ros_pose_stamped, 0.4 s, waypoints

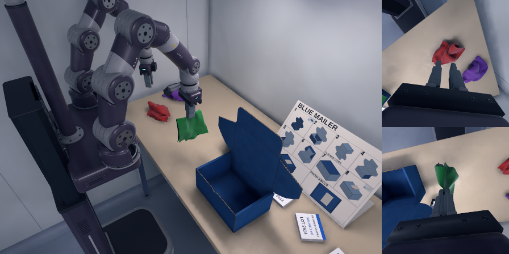R 384 -112 253, -1 -1 -100, 0 100 -1, 2. L 378 276 201, 0 0 -100, 65 76 0, 22. Base. Camera -64 -870 951, 38 65 -66, 85 -53 -3
right_pose: {position: {x: 0.3844, y: -0.1116, z: 0.2535}, orientation: {x: 0.001, y: -1.000, z: 0.004, w: 0.005}}
right_gripper: {position: 0.0024}
left_pose: {position: {x: 0.3781, y: 0.2763, z: 0.2014}, orientation: {x: -0.346, y: -0.938, z: 0.002, w: 0.002}}
left_gripper: {position: 0.0220}
base: {forward: 0.0000, left: 0.0000, turn_left: 0.000}

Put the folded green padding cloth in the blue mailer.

right_pose: {position: {x: 0.3947, y: -0.2552, z: 0.1882}, orientation: {x: 0.001, y: -1.000, z: 0.000, w: 0.000}}
right_gripper: {position: 0.0000}
left_pose: {position: {x: 0.3781, y: 0.2762, z: 0.2014}, orientation: {x: -0.346, y: -0.938, z: 0.002, w: 0.002}}
base: {forward: 0.0000, left: 0.0001, turn_left: 0.000}
